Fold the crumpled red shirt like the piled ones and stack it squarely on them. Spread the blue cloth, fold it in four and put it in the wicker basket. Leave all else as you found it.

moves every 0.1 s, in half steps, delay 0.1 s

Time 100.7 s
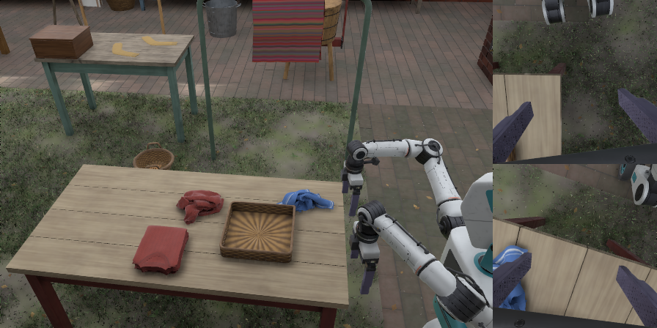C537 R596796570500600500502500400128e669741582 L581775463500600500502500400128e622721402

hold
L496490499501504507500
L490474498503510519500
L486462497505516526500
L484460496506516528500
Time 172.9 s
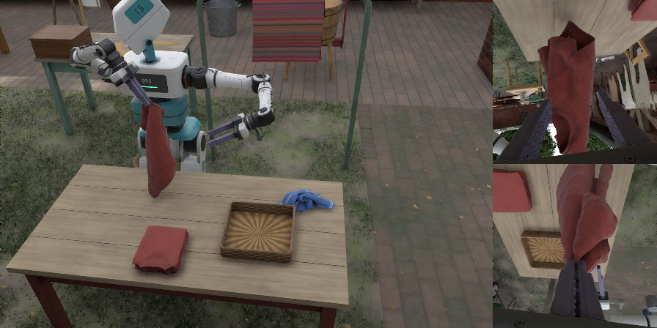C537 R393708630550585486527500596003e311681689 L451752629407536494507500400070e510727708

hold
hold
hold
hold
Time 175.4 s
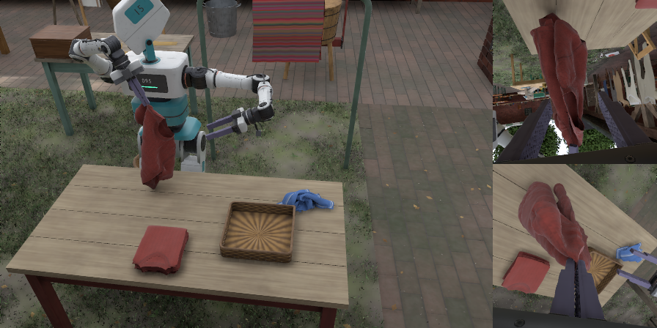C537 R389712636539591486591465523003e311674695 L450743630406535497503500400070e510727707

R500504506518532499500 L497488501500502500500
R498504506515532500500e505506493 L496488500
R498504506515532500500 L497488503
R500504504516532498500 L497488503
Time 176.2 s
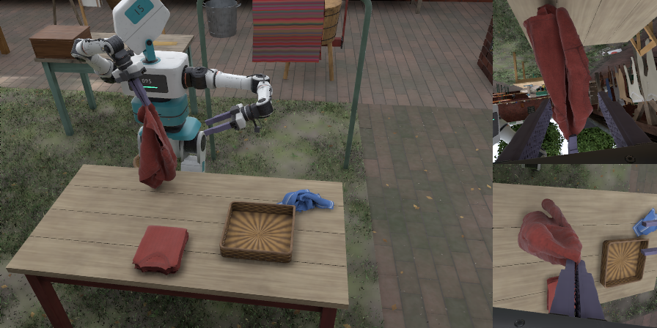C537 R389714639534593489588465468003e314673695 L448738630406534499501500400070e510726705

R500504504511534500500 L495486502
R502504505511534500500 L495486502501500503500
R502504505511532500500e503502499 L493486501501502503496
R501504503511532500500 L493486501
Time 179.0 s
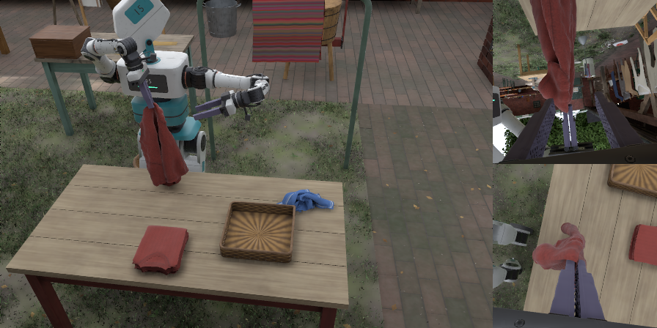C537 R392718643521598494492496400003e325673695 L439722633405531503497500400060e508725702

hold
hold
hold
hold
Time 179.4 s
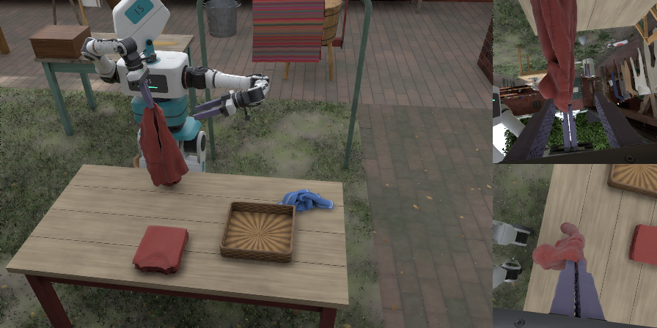C537 R392718643521598494492496400003e325673695 L439722633405531503497500400060e508725702

hold
hold
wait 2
R490498498500504500500 L492498503501498498500
R475496497502508501500 L482494508501496498500
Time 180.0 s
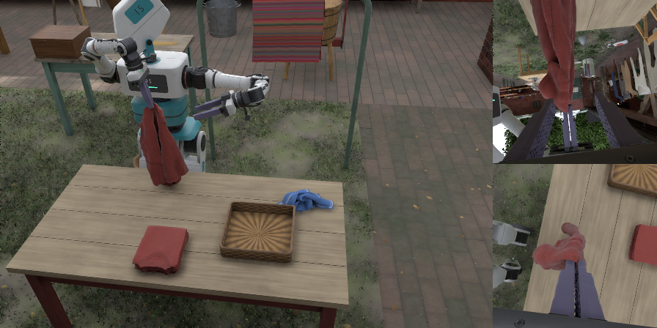C537 R392718642521598494492496400003e324673695 L439722633405532502498500400060e509725703

R465496495502512501500 L474490511501494498500
R460496493502514501500 L469490513499492497500
R454494490502514501500 L464490514500490496500
R448494490502516501500 L459488516501490496500
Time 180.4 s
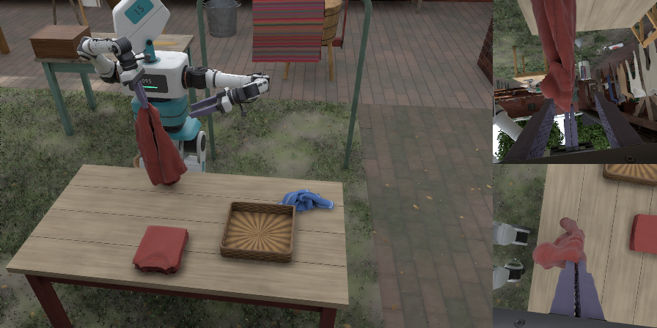C537 R383717641520598493481497402003e318672696 L432720636406534496504500400060e510725706

R442494488504520501500 L452486517501490496500
R441494487504522501500 L446486517500488496500
R438494488504522501500e468492511 L442488516500486494500
R436492487504522501500e466494514 L439486517500486494500
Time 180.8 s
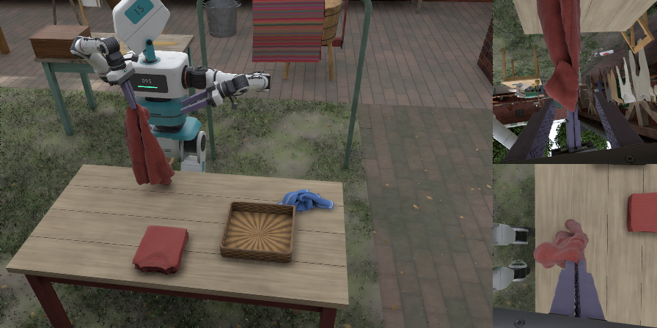C537 R370716638518598493466499406003e310671697 L420717640408538488513500401060e511724709

R436492487504524501500e468496511 L434486519500486496500
R436494487504524501500e470498510 L431486517501486496500
R436494487504522501500e473498509 L429488515502486494500
R438494488504520501500e474502507 L428488514502484494500
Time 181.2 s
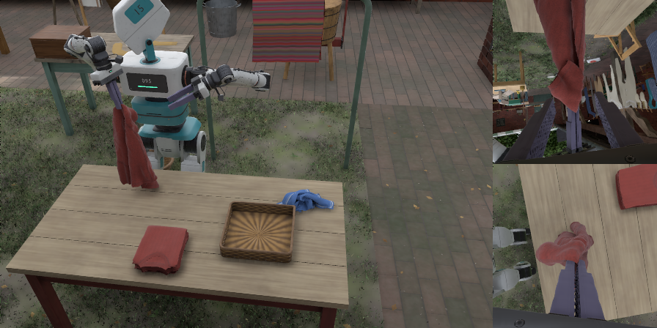C537 R357715636517598492451501413003e303671699 L407714643411541479523500403060e509723705

R442494488502520501500e476500506 L426488513501484496500
R444494488502520501500e480500507 L426490513501484496500
R446494489502518501500 L426490511501484496500e469468442
R450494491504516501500 L427490510503484497500e462460439
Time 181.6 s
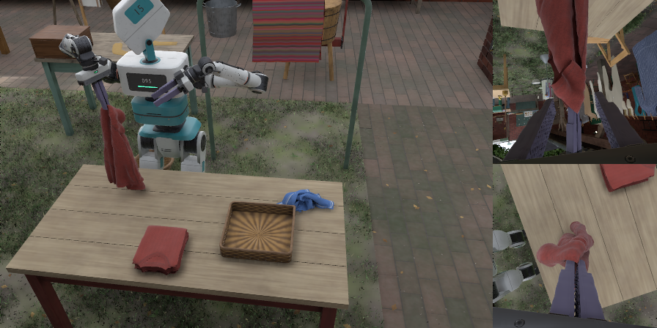C537 R343713633515599492438503422003e298671701 L388712646417545468536500407060e504718693

R454494490504516501500 L432492509503486497500e457460440
R461496491502514501500 L436494509503486497500e456460444
R466496493502512501500 L443494507501488496500e453456451
R470496494502512501500 L449494508501490496500
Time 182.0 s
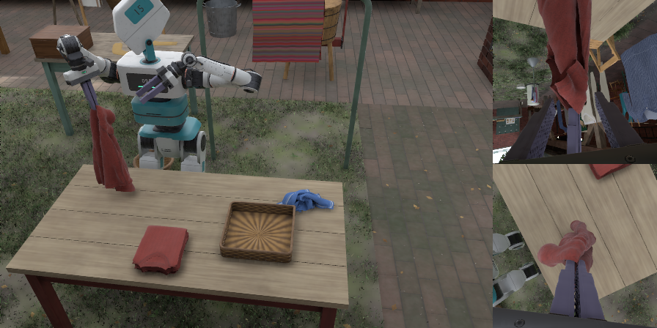C537 R334712631514599493430505429003e296672701 L374710648422549460545500411060e494709681

R475498497502510501500 L459496505501492498500
R482500497500508500500 L469498503500494500500
L482500501
R498498499
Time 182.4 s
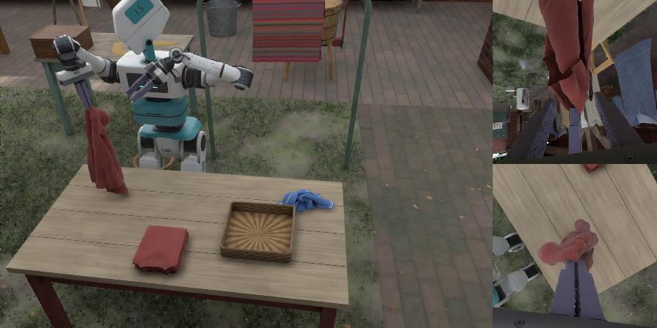C537 R330712630514599492425505434003e295672701 L367710649425550457549500413060e488704676

L501498498500500500500
hold
L500500500
hold
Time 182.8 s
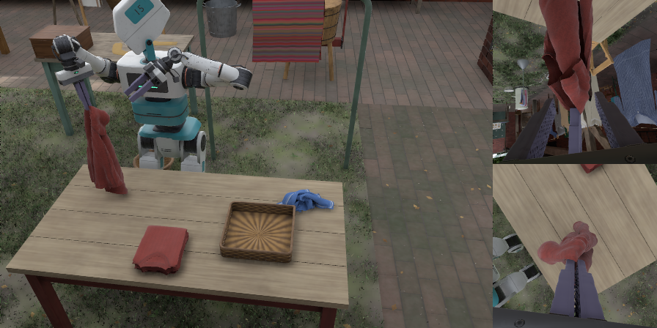C537 R330712630513599492425505434003e295672701 L367709649425550457550500413060e487704676

hold
hold
hold
hold
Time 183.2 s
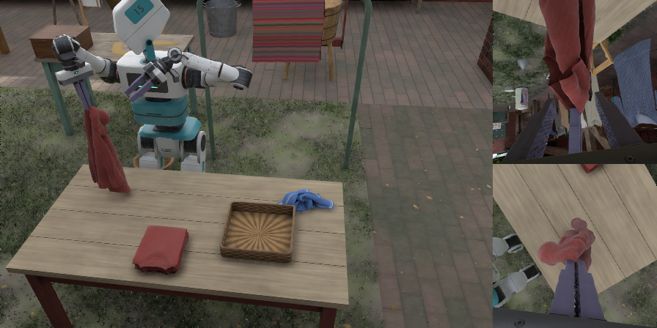C537 R330712630513599492425505433003e295672701 L367709649425550457549500413060e487704676

hold
hold
hold
hold
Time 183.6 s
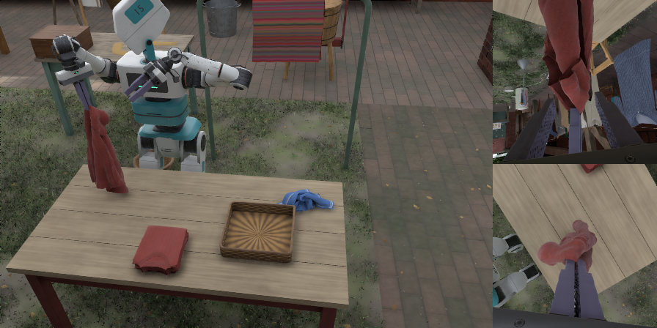C537 R330712630513599492425505433003e295672701 L367709649425550457549500413060e487704676

hold
hold
hold
hold
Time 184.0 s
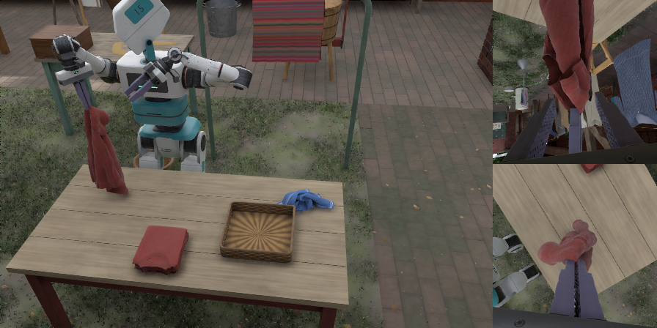C537 R330712630513599492425505433003e295672701 L367709649425550457549500413060e487704676

hold
hold
hold
hold
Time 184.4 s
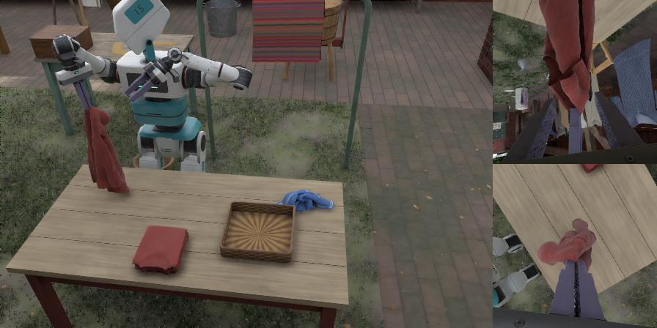C537 R330712630513599492425505433003e295672701 L367709649425550457549500413060e487704676

hold
hold
hold
hold
